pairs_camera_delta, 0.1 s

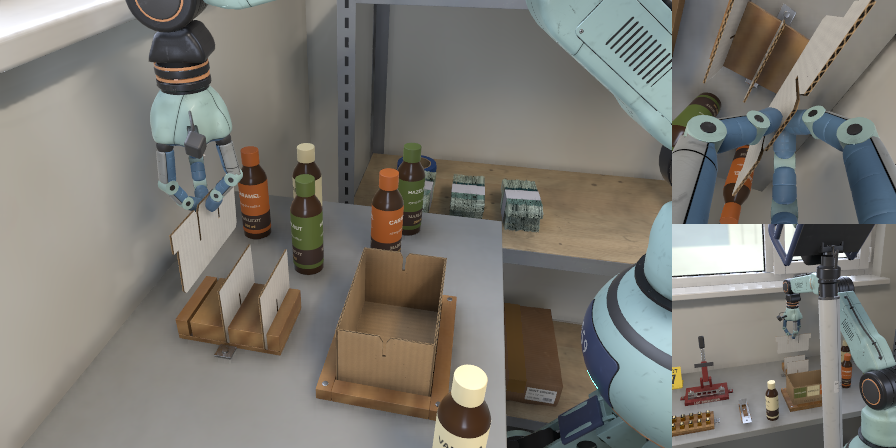R -169 -29 700, 1 85 53, -97 -12 20, 1, tips 0 -10 144, 6 4 143, -6 4 143. Base. Camera 1399, -1 -84 -54

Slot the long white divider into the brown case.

position x=+51 y=-4 z=-15 rotation rx=+1.0 ry=+0.3 rz=-0.5 grip=-1 thumb thumb_x=+0 thumb_y=+9 thumb_z=-5 index index_x=-9 index_y=-6 index_z=-5 middle middle_x=+9 middle_y=-6 middle_z=-5 | base forward=+0 left=+0 turn_left=+0.0
